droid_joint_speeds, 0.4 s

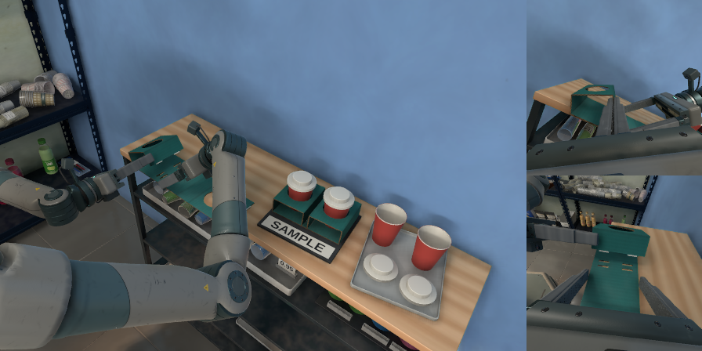R joints 46 20 -39 87 -104 79 -43, 669 -2 17, 7 72 -70, 100 -9 0, 119. L joints 36 30 -79 122 -48 -79 -63, 618 67 66, 100 -9 1, -8 -81 58, 2. Torso joints 639. Base. Camera 51 -647 724, 67 40 -63, 55 -83 6

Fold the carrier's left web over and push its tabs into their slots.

[0.00, 0.00, 0.00, 0.00, 0.00, 0.00, 0.00, 0.09, 0.13, -0.01, -0.27, -0.12, -0.04, -0.11, -0.73, 0.97, -0.001, 0.000, 0.000, 0.000]
